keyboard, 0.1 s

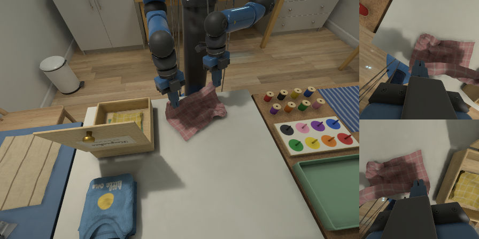R -37 484 424, 12 97 -21, -85 0 -53, 2. L 139 485 535, 13 97 -21, -85 0 -53, 2. Base. Camera 609, -3 81 58, 100 4 0

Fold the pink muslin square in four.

R> d2 s2 z3 L> d1 s2
